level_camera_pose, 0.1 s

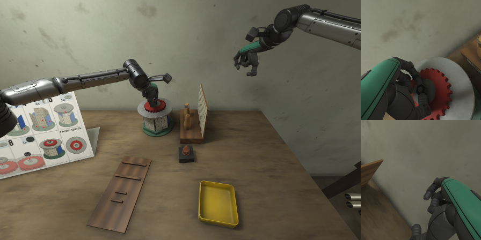R 260 219 555, 8 99 8, -34 -5 94, 32, tips 16 14 108, 16 80 109, 6 43 74, -10 40 66, -21 39 59. L -124 360 532, 0 100 1, -6 1 -100, 5, tips 19 -32 106, 20 -61 108, 7 -43 69, -10 -40 62, -21 -39 56. Base. Head 0 36. Camera 498, 0 65 76, 100 0 0
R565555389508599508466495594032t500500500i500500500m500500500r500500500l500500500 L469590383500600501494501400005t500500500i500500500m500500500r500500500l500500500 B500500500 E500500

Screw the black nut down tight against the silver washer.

Rr500501499l500500499 L469592383500600500487500401000t501484493i501516491m500500497r500500497l500500499
